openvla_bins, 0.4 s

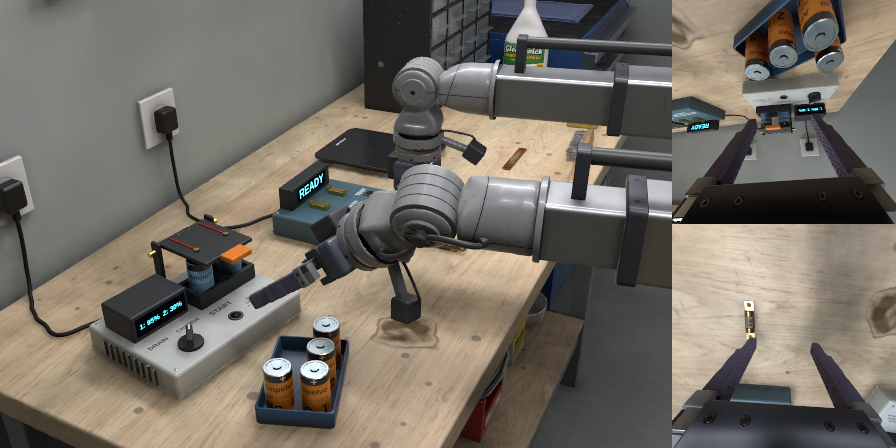R 120 23 1123, 4 88 47, -49 43 -76, 80. L -56 65 870, -59 34 73, -62 39 -68, 80. Camera 597, -3 -88 -47

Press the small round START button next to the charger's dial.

done
